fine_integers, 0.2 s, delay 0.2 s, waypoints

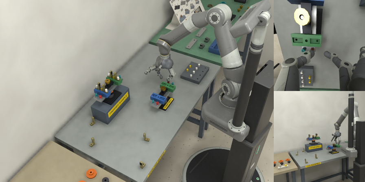R 535 27 130, 0 0 -100, 98 20 0, 30, tips 0 -28 176, 30 125 157, 0 25 178, -30 125 157. Base. Camera -455 1213 1494, 53 -49 -69, -72 -69 -6
53527,2727,12964,19914,24287,-28,3017,0,-2805,17555,3034,12470,15662,0,2541,17803,-3034,12473,15701,0,0,0

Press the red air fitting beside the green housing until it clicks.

53495,2738,11902,20040,24162,-11,3029,0,-2806,17583,3034,12458,15724,0,2513,17812,-3034,12385,15784,1,-3,0
